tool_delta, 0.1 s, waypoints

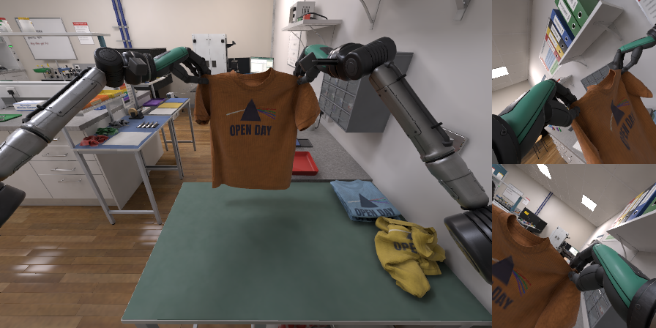R 152 90 598, -17 71 68, -17 -70 69, 0, tips 15 45 122, 23 57 126, 5 55 125, -12 50 122, -28 52 109. L -115 90 597, 64 63 44, -44 77 -47, 0, tips 17 -46 121, 20 -60 126, 5 -57 125, -12 -53 121, -28 -55 109. Base. Head 0 30. Camera 1449, 0 52 85, 100 0 0

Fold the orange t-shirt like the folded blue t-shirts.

R500500499t503519491i497486493m500495498r500500500l500501500 L501500499500499500500t501485492i500515494m500505498r500499500 B500500500 E500503
